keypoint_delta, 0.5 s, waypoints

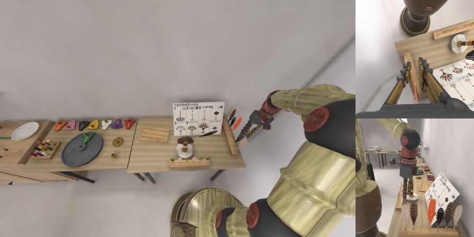R 429 651 381, -13 99 -10, -97 -11 21, 22. Base. Camera 939, 0 79 62, 100 0 0

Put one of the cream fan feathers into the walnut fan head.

R510517484531499533529508514
